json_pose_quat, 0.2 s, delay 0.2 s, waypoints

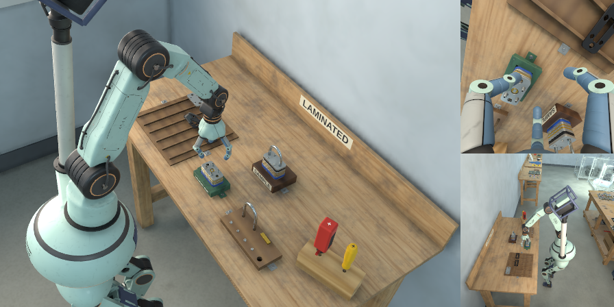R 376 149 91, 0 -1 -100, 97 25 0, 84, tips 0 -38 146, 48 28 147, -49 29 147. Base. Camera -16 -995 1317, 26 65 -71, 94 -33 5
{"arm": {"position": [0.376, 0.149, 0.091], "rotation": [0.003, 0.613, 0.790, -0.001], "gripper": 0.084, "thumb": [0.000, -0.038, 0.146], "index": [0.048, 0.028, 0.147], "middle": [-0.049, 0.029, 0.147]}, "base": [0.000, 0.000, 0.000]}

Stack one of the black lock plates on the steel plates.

{"arm": {"position": [0.396, 0.240, 0.069], "rotation": [0.001, 0.616, 0.788, 0.000], "gripper": 0.085, "index": [0.049, 0.029, 0.147], "middle": [-0.048, 0.029, 0.147]}, "base": [-0.001, 0.000, 0.000]}
